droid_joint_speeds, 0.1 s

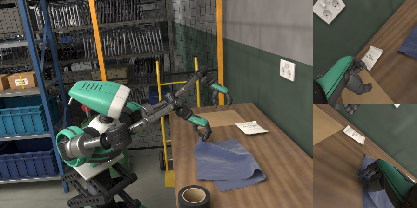R joints 131 -12 -85 66 75 -70 49, 565 259 45, 7 4 -100, 82 57 8, 0, tips 17 46 120, 22 60 125, 4 59 125, -12 54 122, -28 57 109. L joints 129 78 -67 90 72 -98 28, 558 497 136, -1 1 -100, -92 -39 0, 48, tips 15 -16 124, 21 -79 125, 4 -79 125, -12 -79 122, -28 -81 109. Torso joints 65. Camera 1200 -800 642, -62 72 -31, 77 63 -10

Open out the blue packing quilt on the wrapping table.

[0.40, 0.08, -0.11, -0.30, 0.40, 0.15, -0.23, 1.00, 0.000, 0.000, 0.000, 0.000, 0.000, 0.000, 0.000, 0.000, 0.000, 0.000, 0.000, 0.000, 0.000, -0.012, 0.000, 0.00, -0.01, -0.01, 0.53, -0.05, -0.22, 0.70, 0.50, 0.000, 0.000, 0.000, 0.000, 0.000, 0.000, 0.000, 0.000, 0.000, 0.000, 0.000, 0.000, 0.000, 0.000, 0.000, -0.007]
